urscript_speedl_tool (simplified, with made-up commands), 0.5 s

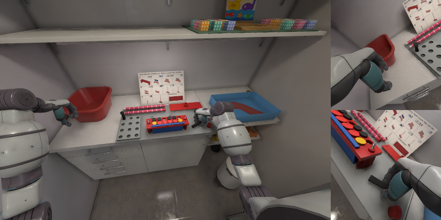R 262 651 575, 0 100 -1, -53 1 85, 23, tips 21 33 153, 30 75 155, 6 78 155. L -535 459 430, 0 100 -1, 13 -1 -99, 43, tips 21 -26 153, 30 -89 155, 6 -90 154. Base. Head -8 42. Camera 1551, 0 67 74, 100 0 0

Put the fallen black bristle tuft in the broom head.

right: speedl(in_tool([0.000, 0.000, 0.000, 0.00, 0.00, 0.00]), a=5)
right: rq_move(246)
right: set_thumb([0.004, 0.053, -0.015])
right: set_index([-0.002, -0.020, -0.009])
right: set_middle([0.000, -0.020, -0.007])
left: speedl(in_tool([0.000, 0.000, 0.000, 0.00, 0.00, 0.00]), a=5)
left: rq_move(163)
left: set_thumb([0.000, 0.000, 0.000])
left: set_index([0.000, 0.000, 0.000])
left: set_middle([0.000, 0.000, 0.000])
set_base([0.000, 0.000, 0.000])
set_head([0.00, 0.00])
